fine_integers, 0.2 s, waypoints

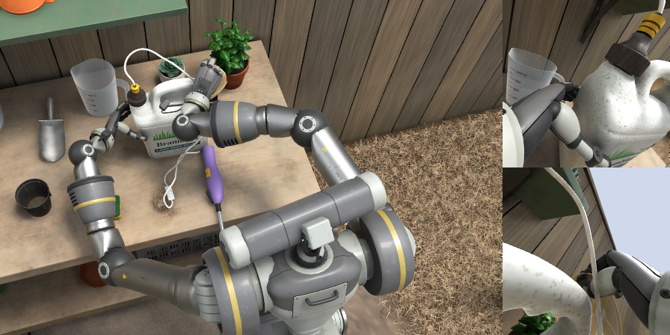R 749 60 293, 77 -44 -46, 30 -38 87, 0, tips 15 38 103, 21 46 107, 5 46 106, -9 37 47, -18 35 43. L 720 261 151, 0 -94 -34, -100 0 -1, 81, tips 12 22 96, 17 -106 93, 3 -103 98, -11 -102 95, -23 -92 83. Camera -242 321 1556, 46 -19 -87, -29 -96 6
74941,5985,29330,19390,8994,7506,0,1473,3795,10287,2132,4596,10660,521,4581,10575,-892,3691,4696,-1840,3483,4252,71997,26125,15083,14543,-14690,10365,8060,1217,2166,9649,1745,-10604,9344,314,-10284,9848,-1122,-10213,9490,-2324,-9223,8273

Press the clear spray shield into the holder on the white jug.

74808,6325,27170,19396,9138,7484,0,2167,7689,6994,1175,1762,8999,315,2073,8822,-905,3590,4741,-1799,3489,4261,72058,25737,14690,14609,-14635,10241,8060,1815,1298,10043,1903,-10082,9660,215,-9582,10049,-1186,-10023,9586,-2360,-9368,8065
